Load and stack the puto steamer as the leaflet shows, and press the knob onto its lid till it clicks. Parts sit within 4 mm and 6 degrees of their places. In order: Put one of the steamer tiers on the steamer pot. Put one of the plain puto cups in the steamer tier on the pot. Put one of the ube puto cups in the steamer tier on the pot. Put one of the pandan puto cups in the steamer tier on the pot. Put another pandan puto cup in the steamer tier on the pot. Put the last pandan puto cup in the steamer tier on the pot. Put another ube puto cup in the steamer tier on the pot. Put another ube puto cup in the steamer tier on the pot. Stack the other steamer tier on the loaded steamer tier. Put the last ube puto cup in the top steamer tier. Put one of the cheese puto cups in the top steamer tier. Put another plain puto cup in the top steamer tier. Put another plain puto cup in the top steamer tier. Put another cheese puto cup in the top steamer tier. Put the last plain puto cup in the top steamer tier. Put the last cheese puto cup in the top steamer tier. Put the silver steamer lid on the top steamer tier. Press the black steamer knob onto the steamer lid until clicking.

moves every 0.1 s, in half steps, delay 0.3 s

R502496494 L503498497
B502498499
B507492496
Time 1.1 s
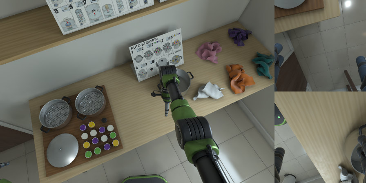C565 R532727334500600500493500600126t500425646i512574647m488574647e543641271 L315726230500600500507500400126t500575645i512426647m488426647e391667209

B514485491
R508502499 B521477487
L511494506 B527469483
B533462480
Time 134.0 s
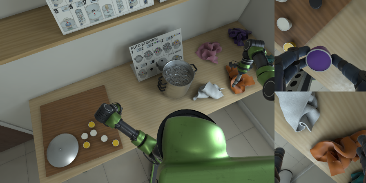C565 R654740387501600507521493598126t500425646i512574647m488574647e646657318 L460743317495599491550510586034t500525644i512474646m488475646e522710259

L616460583501520498500
L617458584501520498500
L617460584501520498500
L619460583501520498500
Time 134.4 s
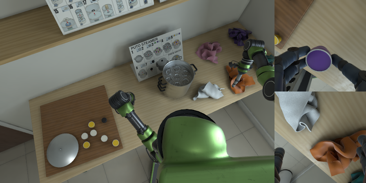C565 R654740387501600507521493598126t500425646i512574647m488574647e646657318 L479737331493599491559511580034t500525644i512474646m488475646e524711259

L617460584501520498500
L619462583501520498500
L619464585501520498500t500490497i500510498m500511497
L619470585501520498500
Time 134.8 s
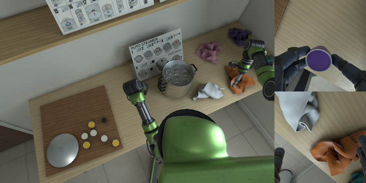C565 R654740387501600507521493598126t500425646i512574647m488574647e646657318 L497731344492599492568511573034t500525644i512474646m488475646e522710263

L620474587501518498500
L620480587500518500500
L622484585500518500500
L622488585500518500500
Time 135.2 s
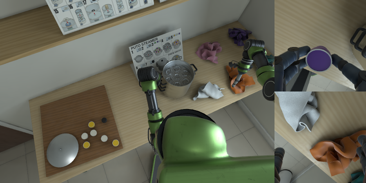C565 R654740387501600507521493598126t500425646i512574647m488574647e646657318 L516726358491599493575511565034t500526644i512475646m488475646e522709274

L622492585501516498500
L622496585501514498500
L619498583501512498500
L614502579501512498500
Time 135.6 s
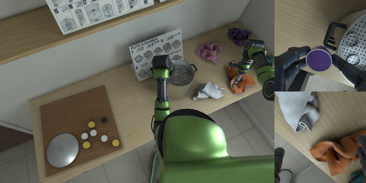C565 R654740387501600507521493598126t500425646i512574647m488574647e646658318 L535724372490599493581512557033t500526644i512475646m488475646e525706287

L599508569501510498500
L578516554
L552516535501504498500t500490498i500507498m500510497
L527512517
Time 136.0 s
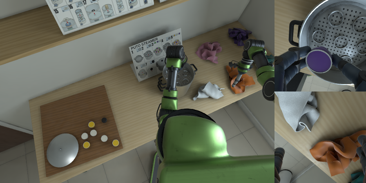C565 R654740387501600507521493598126t500425646i512574647m488574647e646658318 L553724386490599493585512551033t500526644i512476646m488476646e531700299

hold
Lt500494499i500504499m500506499
hold
hold
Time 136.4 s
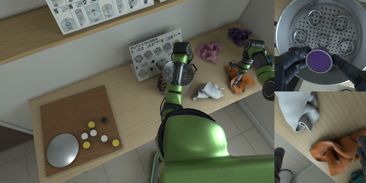C565 R654740387501600507521493598126t500425646i512574647m488574647e645658318 L562726392490599493586512549033t500526645i512476646m488476646e536696306

Li500503499
Lt500495498m500506498
L497510497
L494530498502500501500t500495499m500505498
L491556498t500493499i500504499m500506498
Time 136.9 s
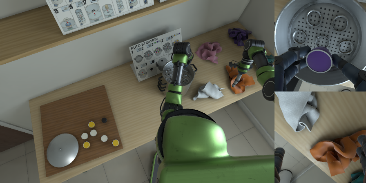C565 R654740387501600507521493598126t500425646i512574647m488574647e645658318 L562727392490599494586511549034t500526645i512475646m488476647e536696306

L494578498i500505499
L497580497t500492498m500507498
L500570497
L500546497t500491498i500506499m500508498
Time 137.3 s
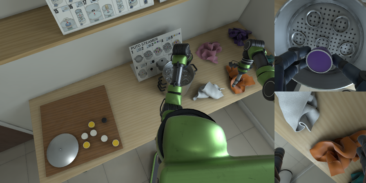C565 R654740387501600507521493598126t500425646i512574647m488574647e646658318 L562730392490599494586511549034t500526645i512475646m488476646e535697304

L500526497
hold
hold
hold
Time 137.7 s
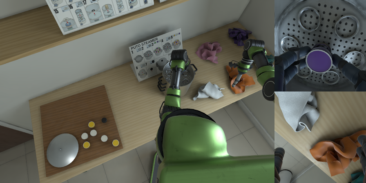C565 R654740387501600507521493598126t500425646i512574647m488574647e645658318 L561742392490599494586512549033t500526645i512475646m488476646e535698302

Lt500492498
Lt500496499i500503499m500504499
Lt500501500i500499500m500499500
Lt500502500i500498500m500498500
Lt500503500i500497500m500497500
Lt500503500i500496500m500496500
Lt500503500m500497500
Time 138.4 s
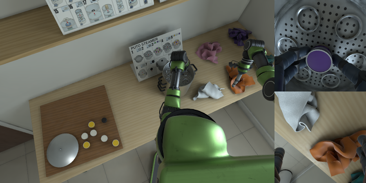C565 R654740387501600507521493598126t500425646i512574647m488574647e646658318 L561744392490599494586512549036t500527645i512475646m488475646e535699302

Li500497500
Lm500499500
L500486497m500499500
L500464497t500501500
L492434494
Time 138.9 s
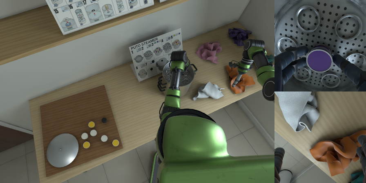C565 R654740387501600507521493598126t500425646i512574647m488574647e646658318 L561744392490599494586512549043t500531645i512470646m488471646e535699302

L482408485m500499500
L454408467500496500500
L424428445500494500500
L396456425500490500500
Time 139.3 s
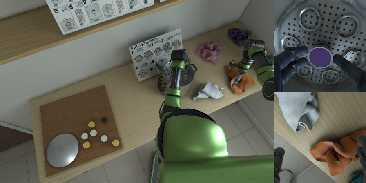C565 R654740387501600507521493598126t500425646i512574647m488574647e646658318 L561739392490599494586511549045t500532645i512470646m488470646e535698302

L384478414500488500500
L378494409500486500500
L375504410499486502500
L375510410499484502500
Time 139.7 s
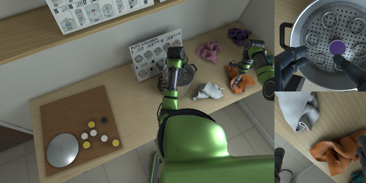C565 R654740387501600507521493598126t500425646i512574647m488574647e646658318 L551727385490599495585511552045t500532645i512469646m488470646e531701298

L377514411497484500500
L379518411500482500500
L379522411500482500500
L379526411500480500500
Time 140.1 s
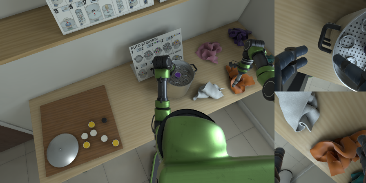C565 R654740387501600507521493598126t500425646i512574647m488574647e646658318 L532727371491599495581510558045t500532645i512469646m488469646e525706285

L378528412499480502500
L378530412499478502500
L380532413499478502500
L381532412500478500500
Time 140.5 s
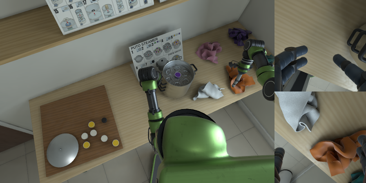C565 R654740387501600507521493598126t500425646i512574647m488574647e646657318 L512730357492600494575510566045t500532645i512469646m488469646e522709272

L381532412500478500500
L381532412500478500500
L380532413500478503500
L380532413500478503500
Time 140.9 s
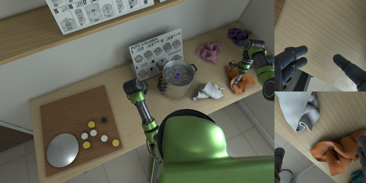C565 R654740387501600507521493598126t500425646i512574647m488574647e646657318 L493735343494600493566510574045t500532645i512469646m488469646e522710263

L378532412499478502500
L379532411499478502500
L378532412499480502500
L378532412499480502500
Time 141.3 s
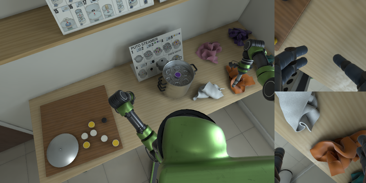C565 R654740387501600507521493598126t500425646i512574647m488574647e646657318 L474740330495600493557509582045t500532645i512469646m488469646e523710259

L378532412500480500500
L378532412500480500500
L378532412499480502500
L378532412499482502500
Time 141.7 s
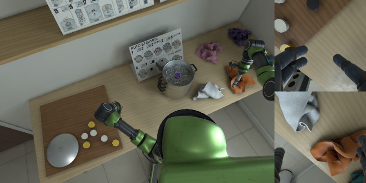C565 R654740387501600507521493598126t500425646i512574647m488574647e646657318 L455746316496600492547509588045t500532645i512469646m488469646e520710261

L380532413499484502500
L380534413500484503500
L381536412500484503500
L385542416500486503500
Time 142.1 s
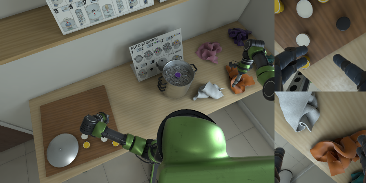C565 R654740387501600507521493598126t500425646i512574647m488574647e646657318 L435751302497600492537508593045t500532645i512469646m488469646e511709262

L393548419500488500500
L411552435500492500500
L436554452499494502500
L463544469
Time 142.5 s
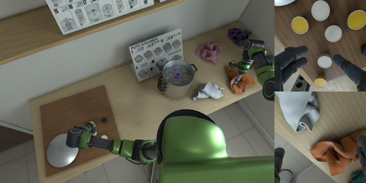C565 R654740387501600507521493598126t500425646i512574647m488574647e646657318 L416757289498600492529508595045t500532645i512469646m488469646e497706262

L483526483
hold
hold
hold
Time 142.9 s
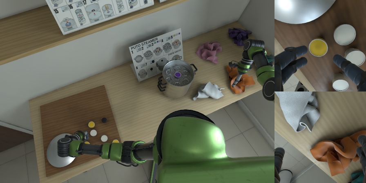C565 R654740386501600507521493598126t500425646i512574647m488574647e646657318 L404766280498600492525508597045t500532645i512469646m488469646e486702260

hold
L501520498
L501540498501500498500
L501552498
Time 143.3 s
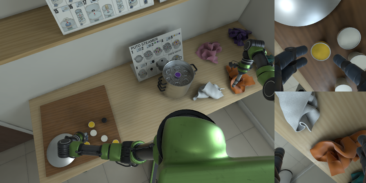C565 R654740387501600507521493598126t500425646i512574647m488574647e646657318 L403767279498600491525509597045t500532645i512469646m488469646e486702260

L503548497
L504534498
hold
hold
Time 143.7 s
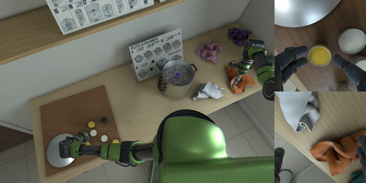C565 R654740386501600507521493598126t500425646i512574647m488574647e646657318 L403773279498600492525508597045t500532645i512469646m488469646e485701260

hold
hold
Lt500496500i500505500m500504500
hold
Lt500496500i500505500m500504500
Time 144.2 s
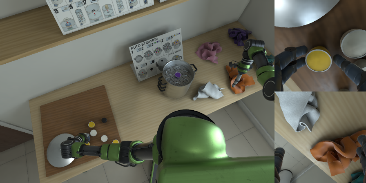C565 R654740386501600507521493598126t500425646i512574647m488574647e646657318 L404777279498600492525508597045t500532645i512469646m488469646e484701260

Lt500499500i500500501m500501500
Lt500496500i500503500m500502500
Lt500491498i500507498m500506499
Lt500487496i500510497m500510498
hold
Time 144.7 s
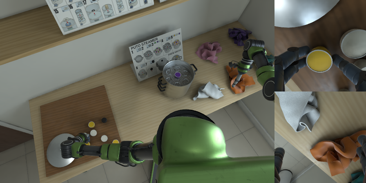C565 R654740386501600507521493598126t500425646i512574647m488574647e646657318 L404777279498600492525508597038t500528645i512474647m488473646e484701260

L500486497t500488497i500511498m500511498
L500466497t500489497i500511497
L507438501m500511497
L519414508i500510497m500510497
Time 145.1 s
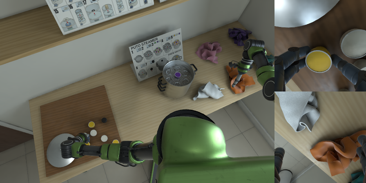C565 R654740386501600507521493598126t500425646i512574647m488574647e646657318 L404777279498600492525508597034t500525644i512475646m488474646e484701260

L542402522500502500500
L567402538500504500500t500490498i500509498
L593416551m500509498
L611432561500506500500
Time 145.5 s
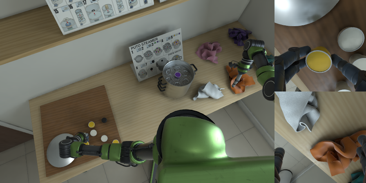C565 R654740386501600507521493598126t500425646i512574647m488574647e646657318 L404769280498600492525508597033t500525644i512475646m488475646e486702260

L619448567500506500500
L622458569500508500500t500491498i500508498
L624462569m500508498
L624464569500508497500i500507498
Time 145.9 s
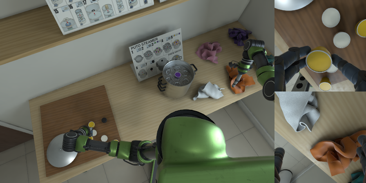C565 R654740386501600507521493598126t500425646i512574647m488574647e646657318 L416755287497600492526509596034t500525645i512475647m488475646e498706261

L624464569500508497500t500492498
L624464569501508498500m500507498
L626464570500508500500
L626464570500508500500
